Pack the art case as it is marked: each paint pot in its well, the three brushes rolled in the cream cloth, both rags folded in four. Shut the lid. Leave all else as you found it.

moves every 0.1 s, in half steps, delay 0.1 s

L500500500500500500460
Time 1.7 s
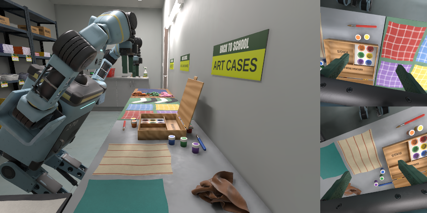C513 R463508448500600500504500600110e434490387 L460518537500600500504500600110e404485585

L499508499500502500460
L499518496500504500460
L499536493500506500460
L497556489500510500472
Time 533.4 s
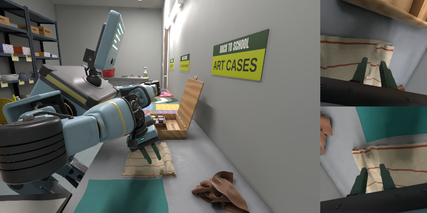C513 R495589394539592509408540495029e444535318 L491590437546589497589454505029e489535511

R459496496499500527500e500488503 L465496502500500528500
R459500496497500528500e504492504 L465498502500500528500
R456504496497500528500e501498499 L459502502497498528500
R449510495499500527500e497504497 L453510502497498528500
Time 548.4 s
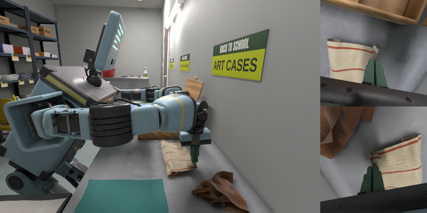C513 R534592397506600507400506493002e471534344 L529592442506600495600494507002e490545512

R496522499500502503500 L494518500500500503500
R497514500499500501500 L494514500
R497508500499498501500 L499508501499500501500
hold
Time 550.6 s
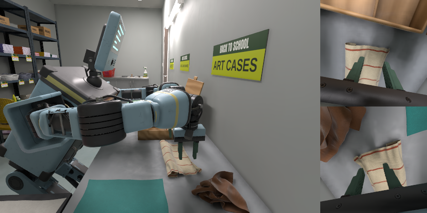C513 R525585394501600507400502494050e466531338 L520586444502600495600498507050e490542517

R450498488 L455498506500502503500
R469498492500500503500 L470498505
R484500496 L486500503501500501500
hold
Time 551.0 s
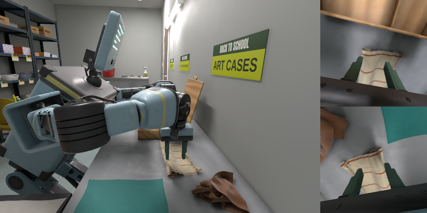C513 R514584391500600507400501494050e460530331 L510584445501600495600499506050e490542521

hold
hold
R499510499500498500500 L496508499
R496520499 L491518497499498501500
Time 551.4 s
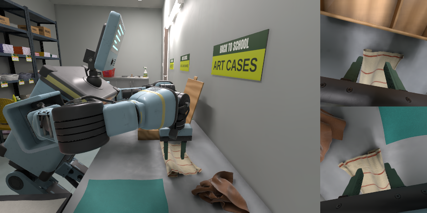C513 R513584390500600507400500494050e459530331 L509584445501600496600500506050e490542521

R494528497500498500500 L491530497
R493534496500496500500 L490536499499496501500
R494534497 L491534497
R496530499 L496530499
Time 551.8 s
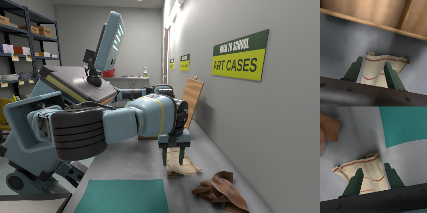C513 R512591390499600507400500491050e459533330 L507591444500600495600501509050e490545522

R500526500 L499528499
R500526500 L500526500
R500522500 L500522500
R500514500 L500514500
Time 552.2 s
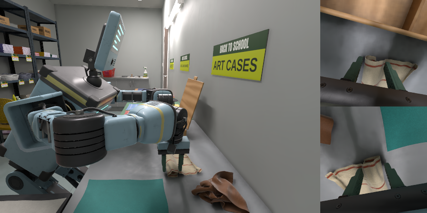C513 R511597390499600507400500491050e459536329 L507597444500600495600501509050e490549522

R500506500 L500506500
R500502500
hold
hold
R500500500500500500486 L500500500500500500486
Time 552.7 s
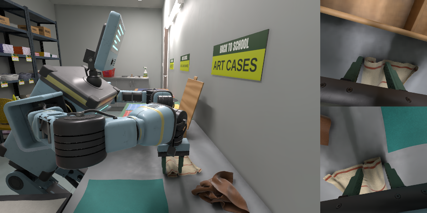C513 R511598390499600507400500491050e459537329 L507599444500600495600501509050e490550522

hold
hold
hold
hold
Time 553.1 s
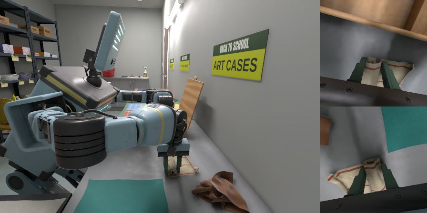C513 R511598390499600507400500491036e459537329 L507599444500600495600501509036e490550522

hold
R500500500500500500490 L500500500500500500490
R500500500500500500490 L500500500500500500490
R500500500500500500490 L500500500500500500497
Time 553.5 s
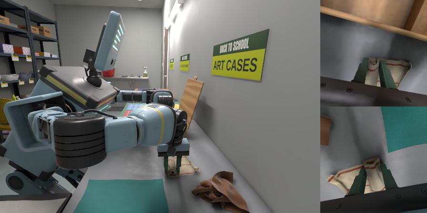C513 R511598390499600507400500491027e459537329 L507599444500600495600501509026e490550522

hold
hold
hold
R500500500500500500490 L500500500500500500490
hold
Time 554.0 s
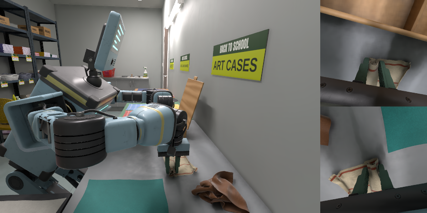C513 R511598390499600507400500491024e459537329 L507599444500600495600501509023e490550522

R500500500500500500497
hold
R500500500500500500494 L500500500500500500494
R500500500500500500494 L500500500500500500494
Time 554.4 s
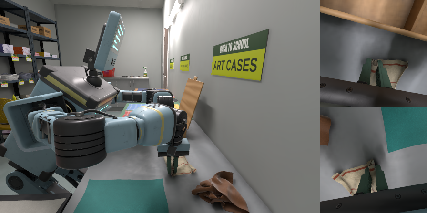C513 R511598390499600507400500491011e459537329 L507599444500600495600501509013e490550522

hold
hold
hold
R500500500500500500490
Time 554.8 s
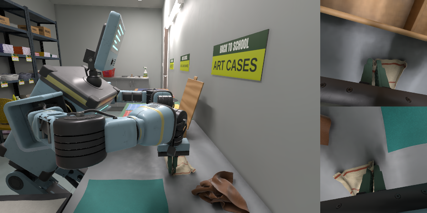C513 R511598390499600507400500491005e459537329 L507598444500600494600501509008e490550522

hold
hold
hold
hold
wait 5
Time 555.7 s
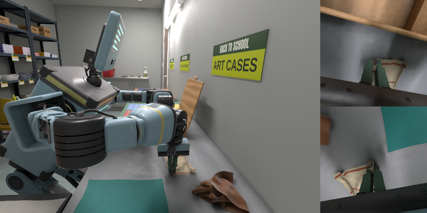C513 R511598390500600507400500491004e459537329 L507598444500600494600501509008e490550522

hold
hold
hold
hold
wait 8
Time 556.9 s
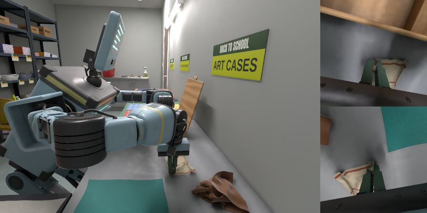C513 R511598390500600507400500491004e459537329 L507598444500600494600501509008e490550522

hold
hold
hold
hold
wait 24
